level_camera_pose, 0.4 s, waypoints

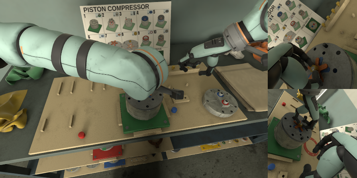R 176 261 271, -1 100 0, -95 -1 32, 18, tips 14 18 90, 14 61 91, 5 37 63. L 31 324 248, 0 100 0, -8 0 -100, 4, tips 15 -27 90, 15 -51 91, 5 -36 61. Base. Head -1 37. Camera 460, 0 78 63, 100 0 0
R544565318499600500405499532018t500500500i500500500m500500500 L508581312500600500492500400004t500500500i500500500m500500500 B500500500 E500500

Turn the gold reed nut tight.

R544565318500600500405500532018 L508581313499600499418499443000t501493498i501507498m500500496
